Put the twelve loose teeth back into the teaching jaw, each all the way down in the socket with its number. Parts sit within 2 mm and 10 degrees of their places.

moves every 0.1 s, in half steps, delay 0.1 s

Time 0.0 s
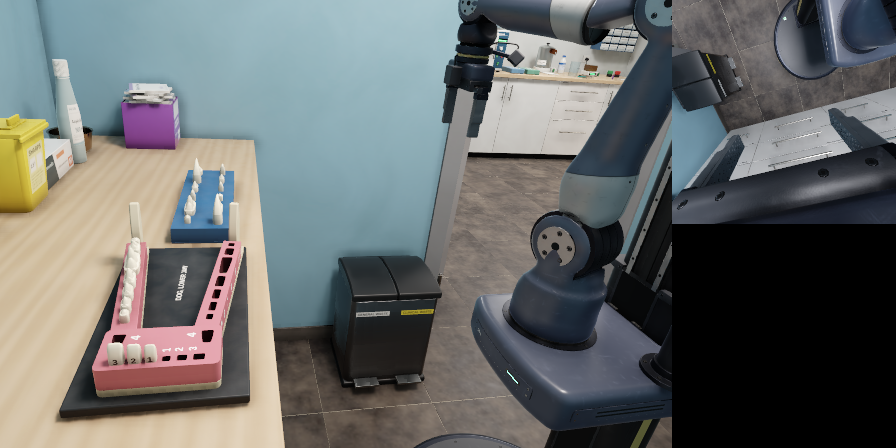C525 R566554485500600500520500402110e613491414

hold
B502497500
B508490500
B517481500
B524471500
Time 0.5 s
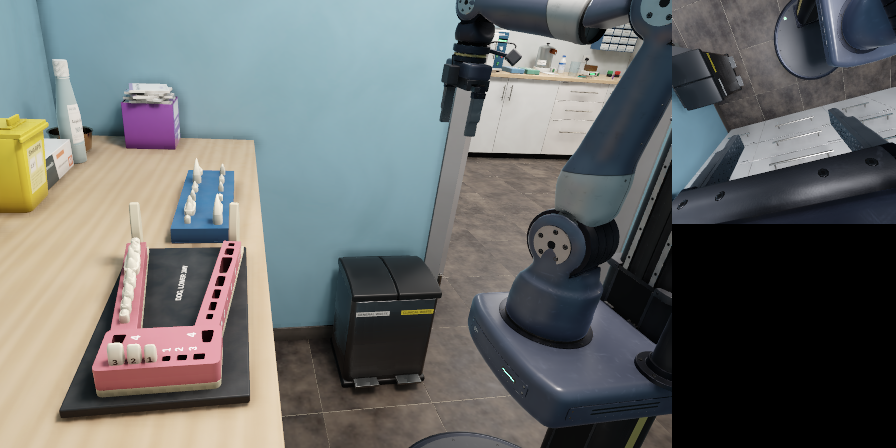C525 R564553486499600500520500402110e611491415

B530464500
B535458500
B539453500
B540452500
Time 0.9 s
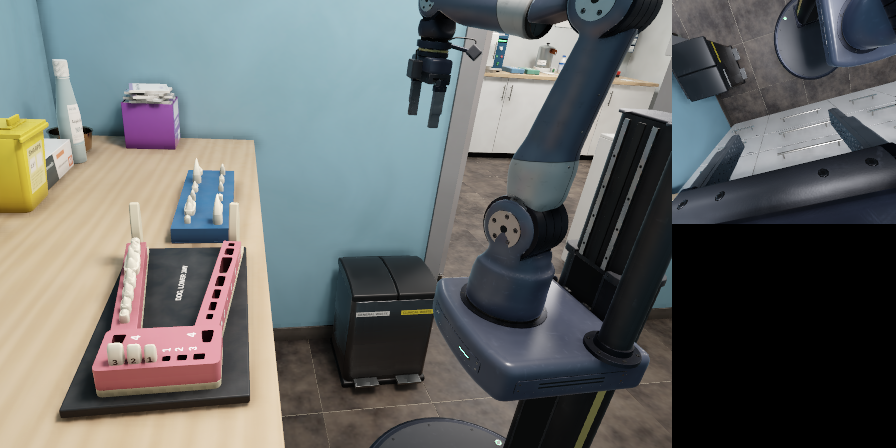C525 R546554500500600500520500402110e596491428

B540452500
B538455500
B534459500
B530465500
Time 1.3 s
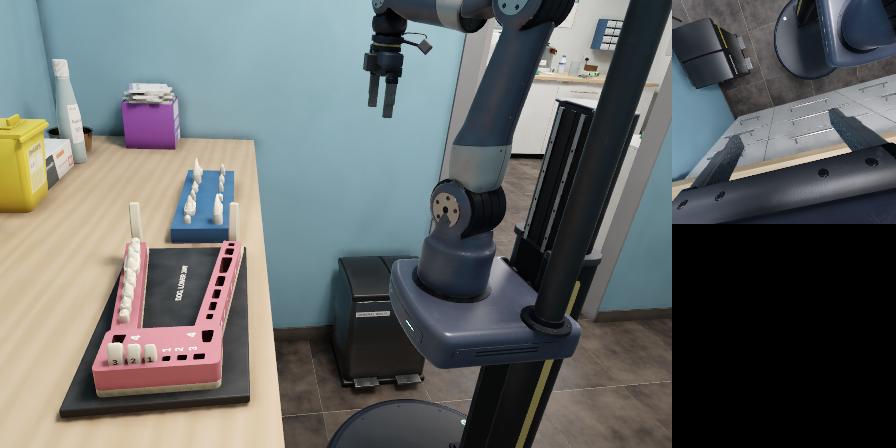C525 R525554517500600500520500402110e574491445

B523473500
B515482500
B507491500
hold
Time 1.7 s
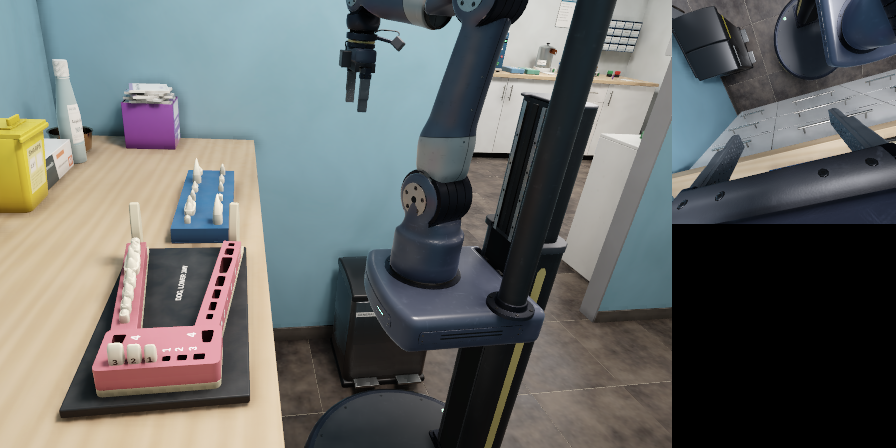C525 R513554526500600499520499402110e561491455

hold
hold
hold
R484502497
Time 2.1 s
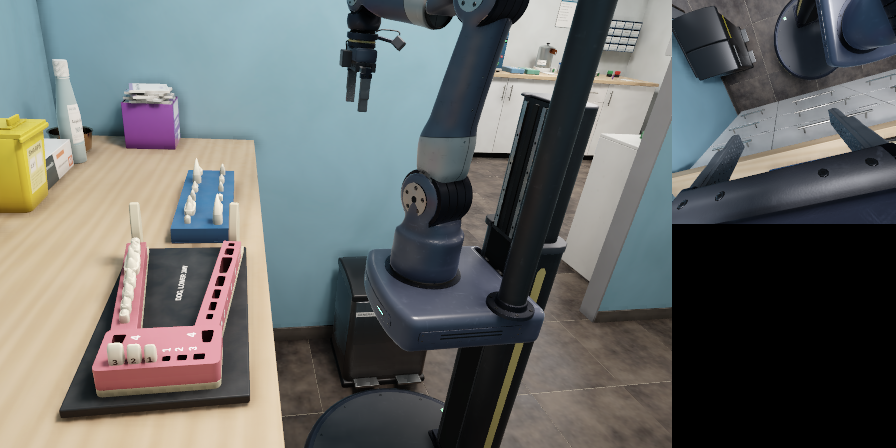C525 R514554526500600500520500402110e561491455

R468504493499500503500
R446506486498498507500
R425510483498496511500
R406516477497496516500
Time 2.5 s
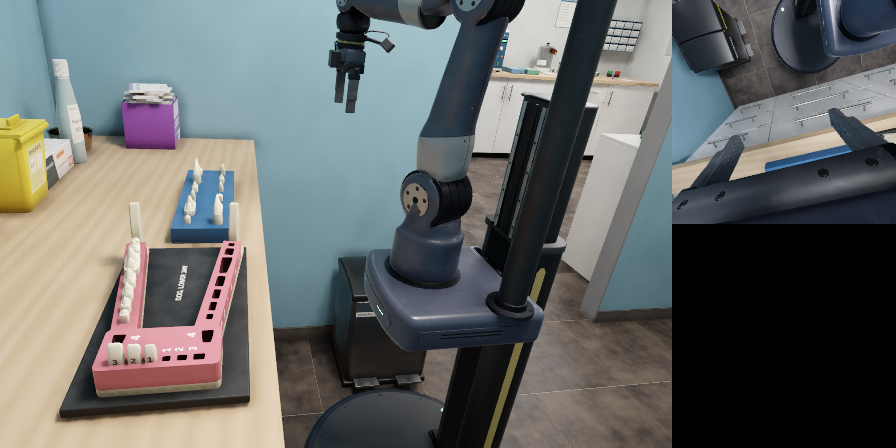C525 R505555523496600499521500402110e560491457

R397520474494496519500
R392524472493494522500
R390530474496494523500
R390534472496496523500
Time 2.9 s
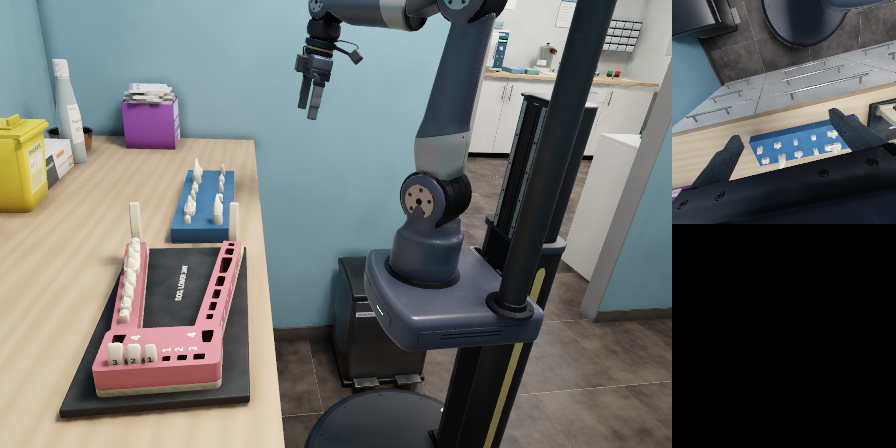C525 R482560518483598495525499403110e555491463

R394534473494496524500
R397536474494494524500
R399538473495494521500
R408538476496496518500
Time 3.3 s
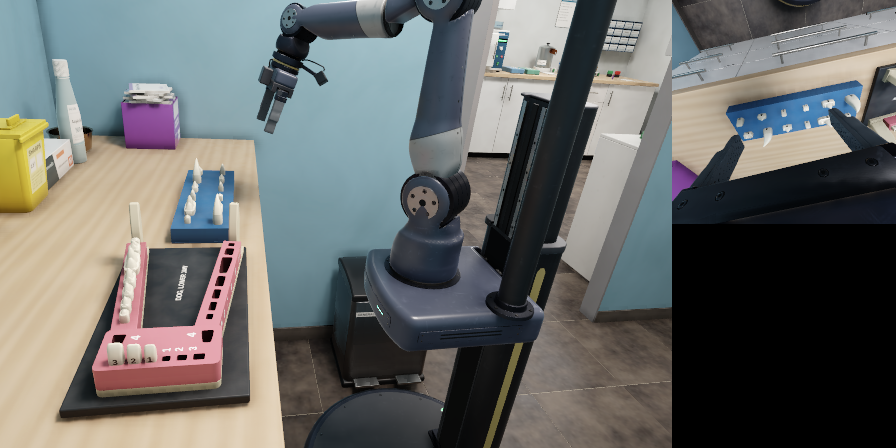C525 R459568512467594490528499404110e547491470

R425532483497498514500
R449522489
R468516493500500504500
R486508497
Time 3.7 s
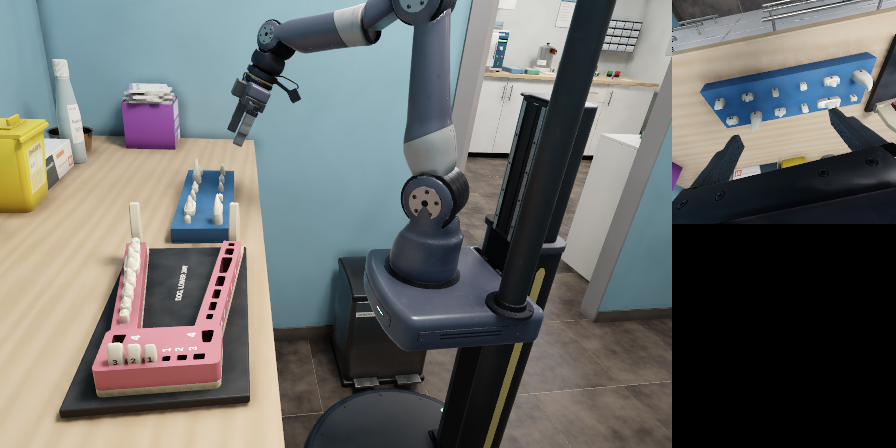C525 R445574508461591488529500404110e537493474

hold
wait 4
R503498501
hold
hold
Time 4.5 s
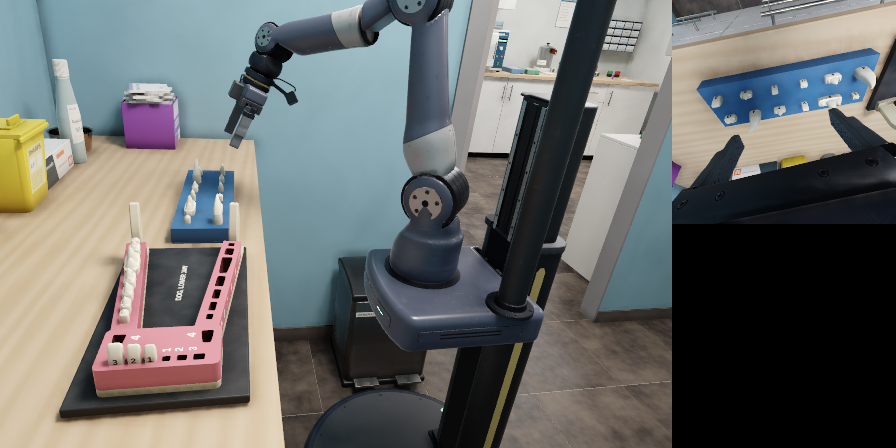C525 R443575508460591488529500404110e536493475

hold
R497500491497514497460
R493502481495530493460
R492504479494542489460
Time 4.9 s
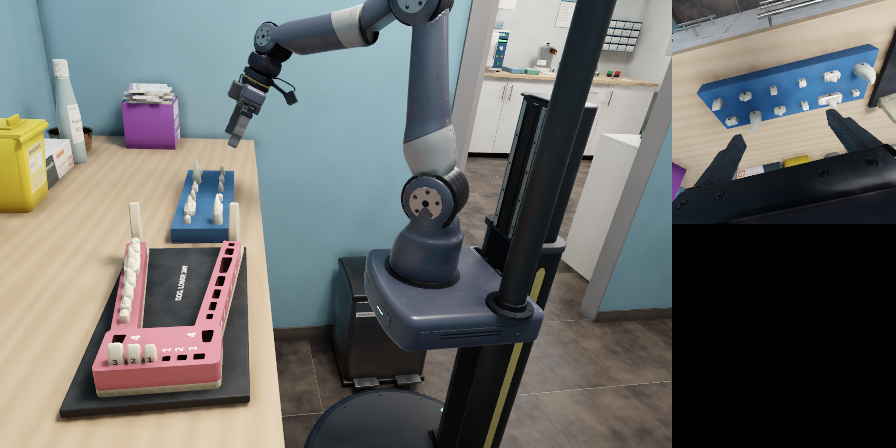C525 R443575507460591488525499403104e536493474

R491506482491550488460
R492508484491554486460
R494510485493554486460
R496512484493554488463
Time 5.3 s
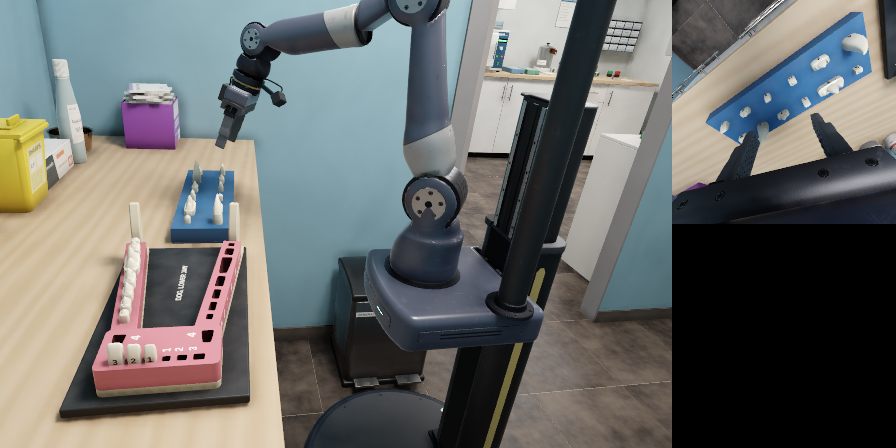C525 R441577502468595498484492402064e535494473

R496512484491554488500
R497514486491554486500
R497516486491556486500
R497518486491556488500
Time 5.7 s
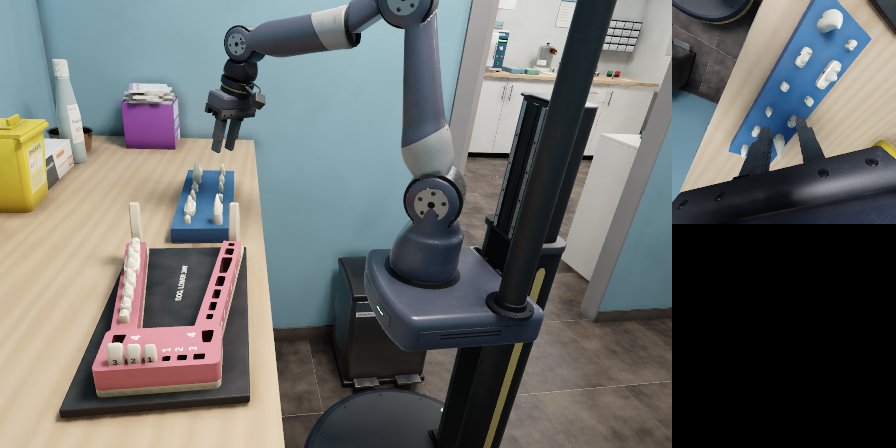C525 R440579499476597503450490414032e530495472

R500520487491554488500
R500520489491552486500
R501520491491554486500
R499520492491556486500
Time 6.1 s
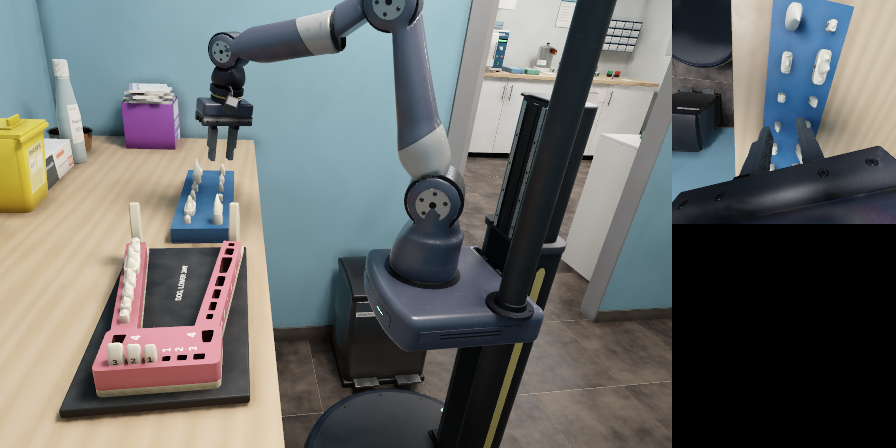C525 R440584496490599504416493447031e524497472

R500522489493554488500
R501522491495540491500
R500520494495526493500
R501512497497514497500
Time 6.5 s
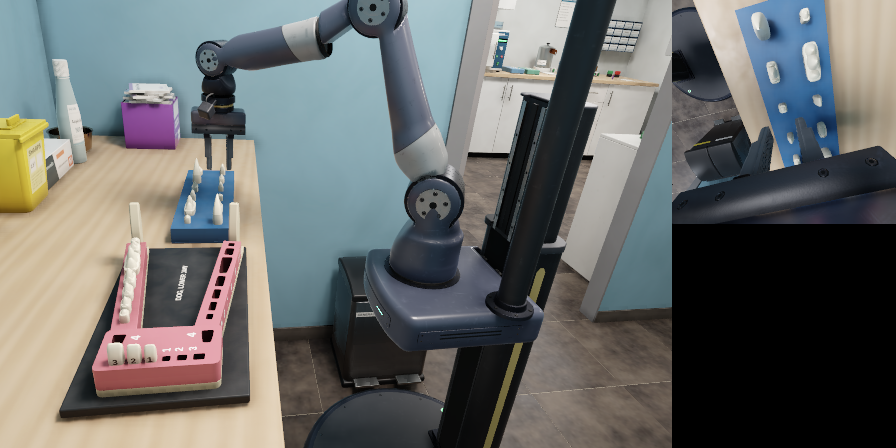C525 R440589494499600501402499479031e518499473

hold
hold
hold
R500510500
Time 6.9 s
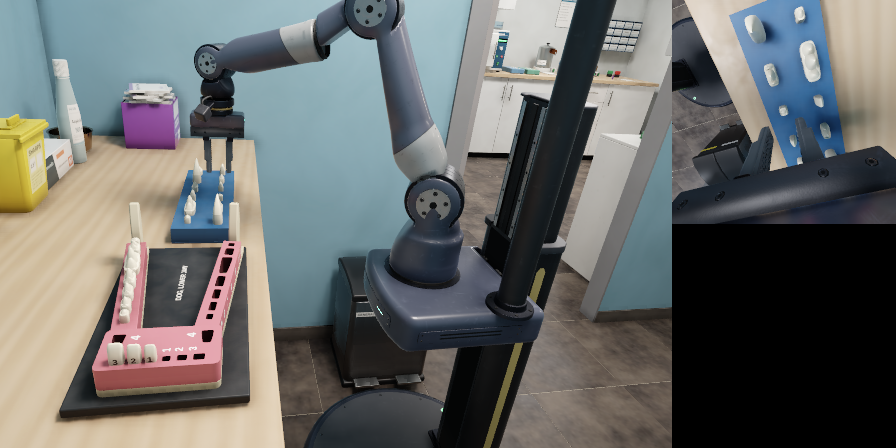C525 R440590494500600500401500483031e516500474

R501522497
R501536497500498500500
R502544499
R500544500
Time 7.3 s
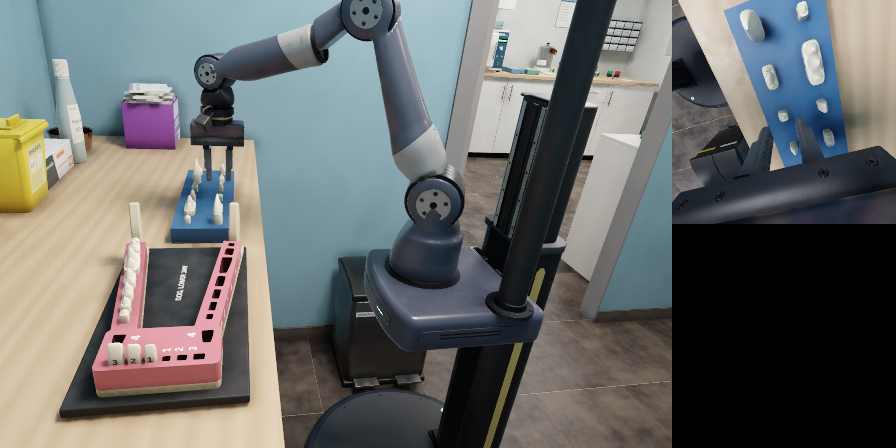C525 R439595494500600500402500482031e515501474

R500540500
R503532501
R503522501500500500500
R502514499
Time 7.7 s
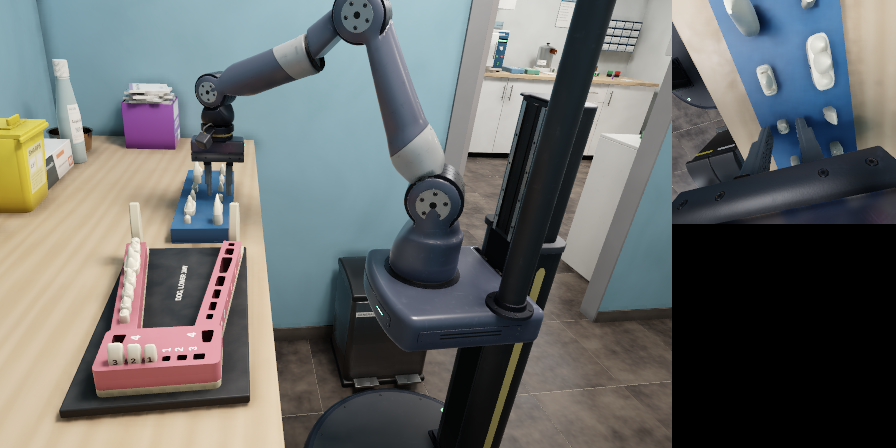C525 R440605494500600500402500482031e511503475

R500508500
hold
hold
R502498499500500500469
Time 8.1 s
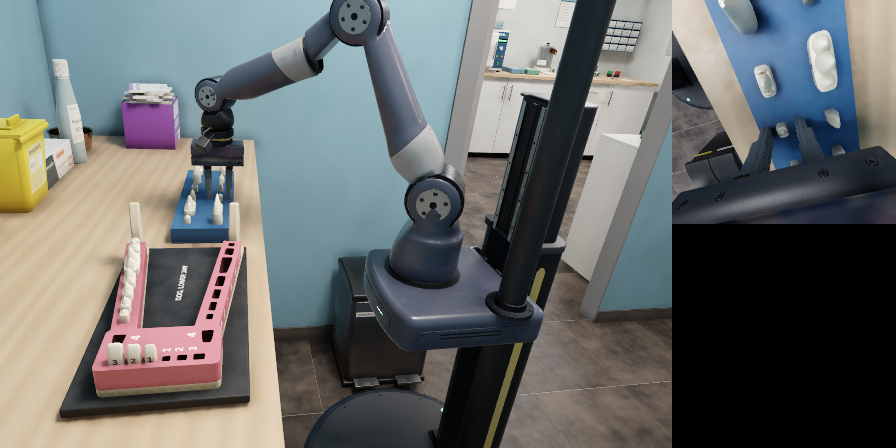C525 R439606494500600500402500482031e510504475

hold
hold
hold
hold
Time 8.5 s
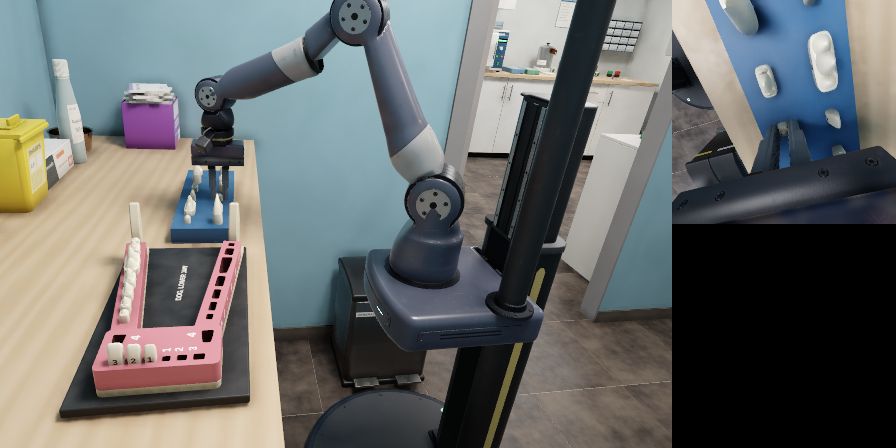C525 R440606494500600500402500482013e510504475

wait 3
R501486502
R501472502
R502456499
R503444497
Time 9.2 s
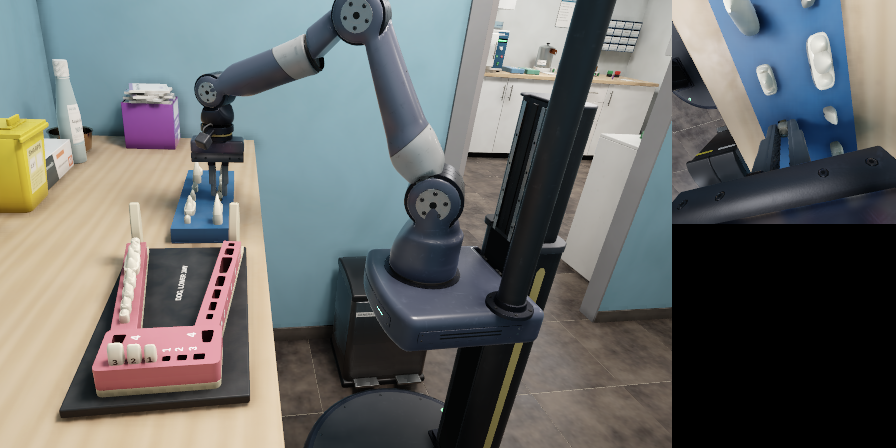C525 R439604494500600500402500482013e511503475

R505436485
R512436470
R519438446500502500500
R524444427500504500500
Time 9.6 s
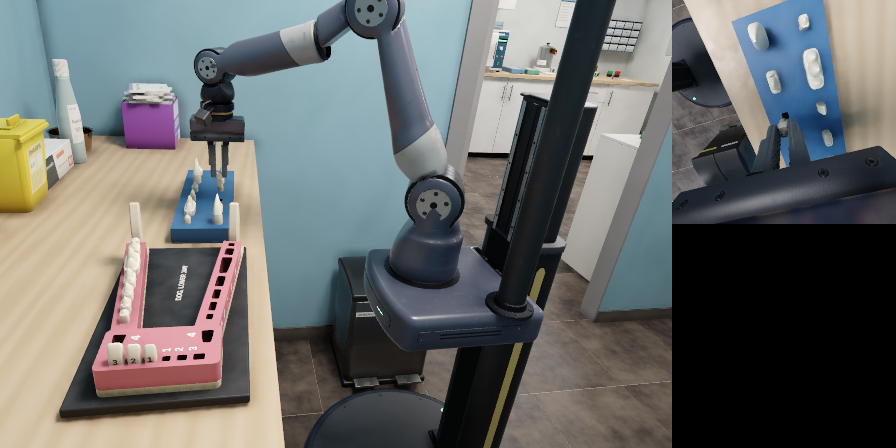C525 R440592491500600500402500482013e518499472

R528452415500506500500
R529458412
R531462410499504498500
R531466410498506501500
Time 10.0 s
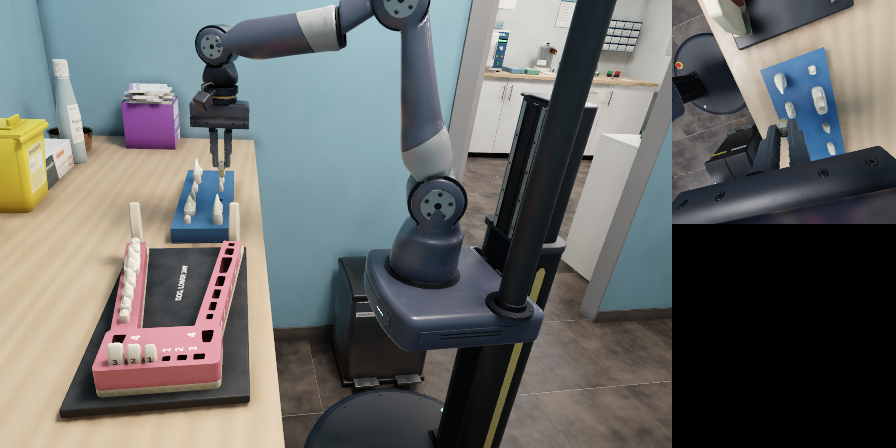C525 R446579473500600501401500485013e527495466

R531472410498506501500
R530474408
R530478408499504498500
R530482408499506498500
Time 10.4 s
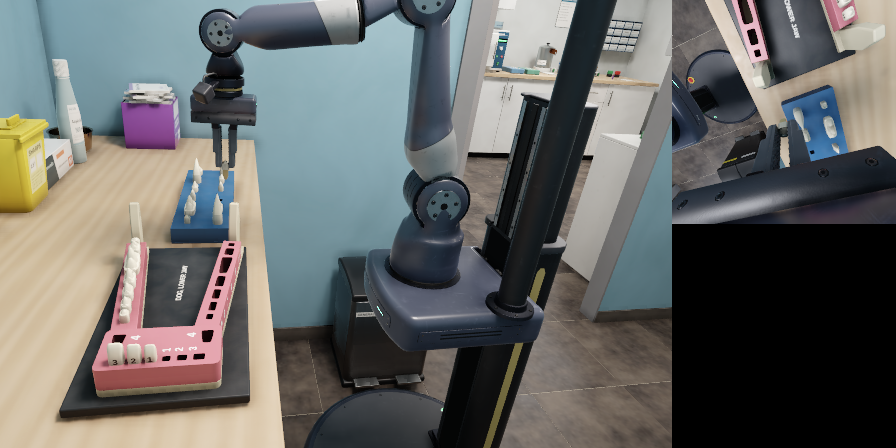C525 R453573452500600501401500489013e535493461

R529490410498504501500
R525502423498502501500
R519514442498502501500
R513524461
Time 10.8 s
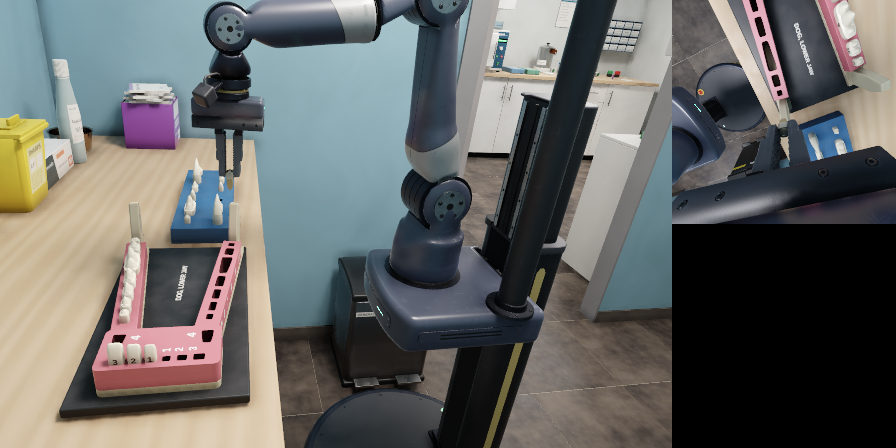C525 R458570435500600501400500492013e538493458

R506526483
R502522495
hold
R501502502
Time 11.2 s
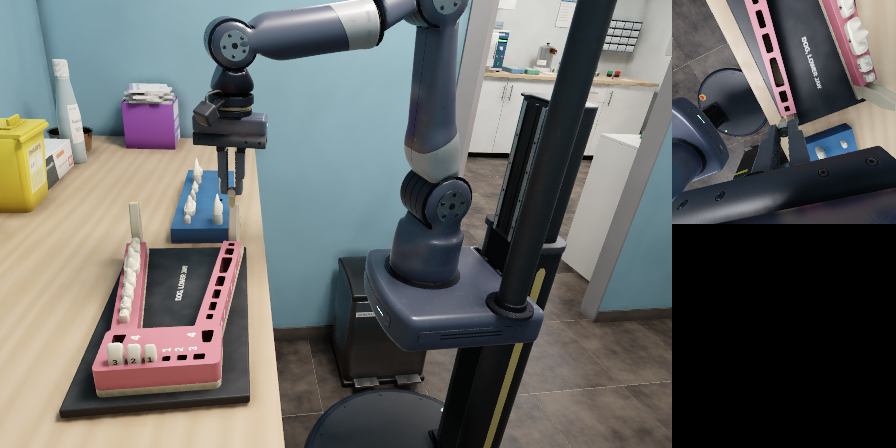C525 R461575427500600500400500493013e537493456

hold
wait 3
R498508507
R496520512
R495536515500502500500
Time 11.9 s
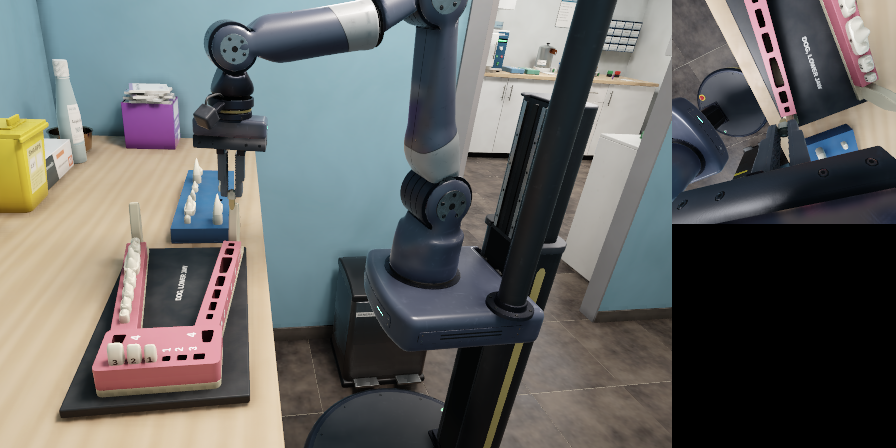C525 R461577428500600500400500493013e537493456

R496550512
R496554508500502500500
R500552504
R501540504
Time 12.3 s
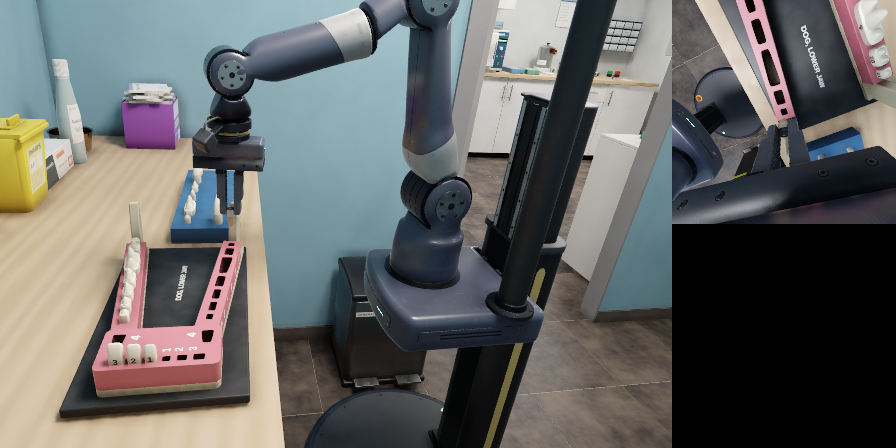C525 R459587430500600500400500494013e533494456

R501526502
hold
hold
R501498502
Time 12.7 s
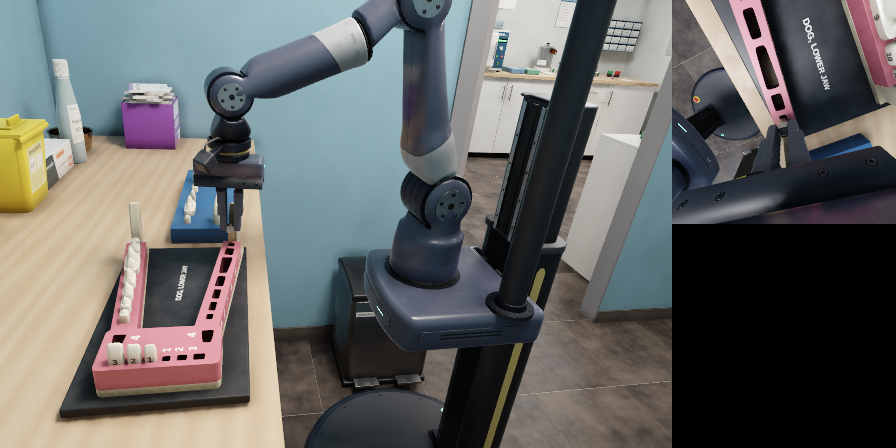C525 R460594430500600500400500494013e530495455

hold
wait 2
R503502501
R501506502
R501510502
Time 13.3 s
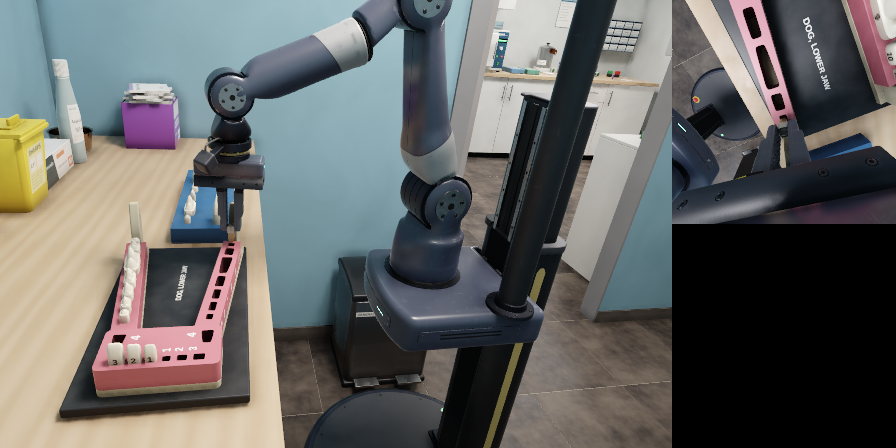C525 R460594430500600500400500494013e530495455

R501510502
R500510500
R500510500
R503512501
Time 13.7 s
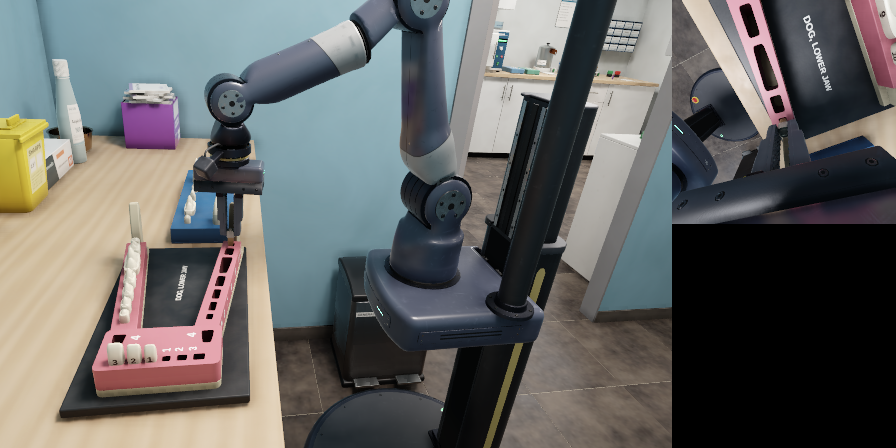C525 R459596430500600500400500494013e529495454

R503512501
R501510502
R501510502
R501510502
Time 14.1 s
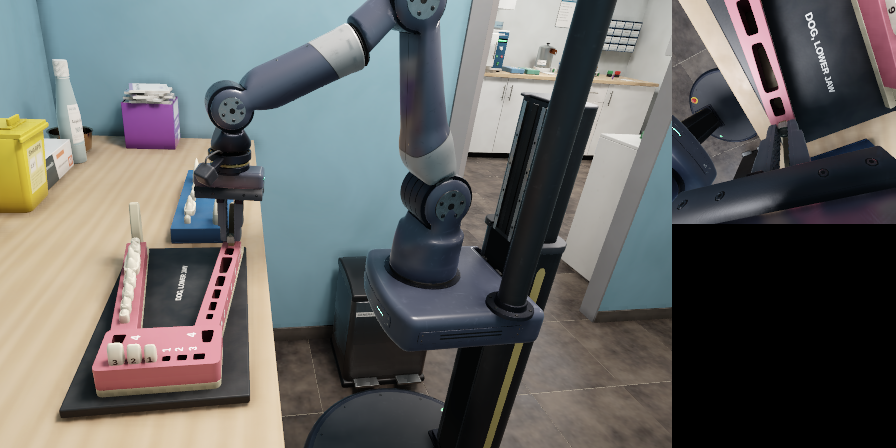C525 R460599430500600500400500494013e528495454

R500508500
R500506500
R501504502
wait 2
R500500500
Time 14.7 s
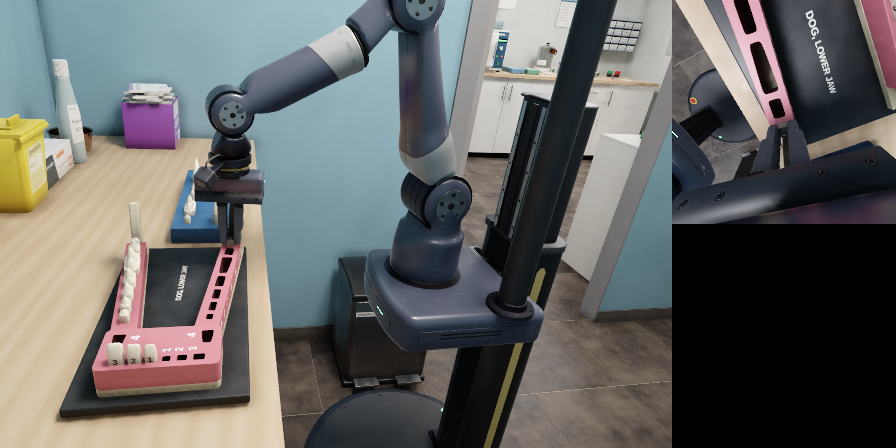C525 R460600430500600500400500494013e527496454

hold
hold
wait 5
R501500502500500500518
hold
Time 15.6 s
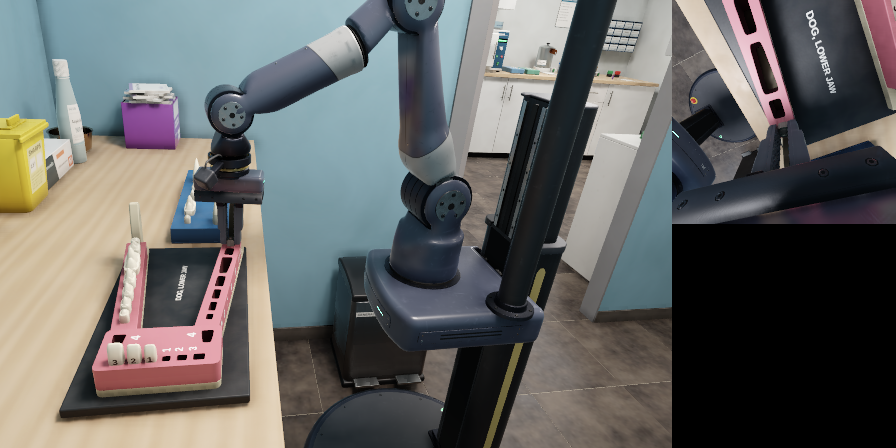C525 R460600430500600500400500494013e527496454

hold
hold
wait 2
R503486501
R503472501
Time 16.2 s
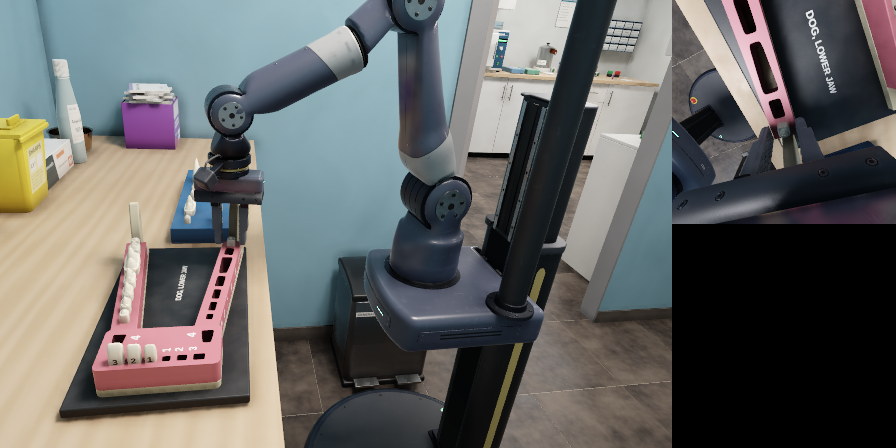C525 R460600430500600500400500494031e527496454

R501450502
R500434504
R497430514
R491434527
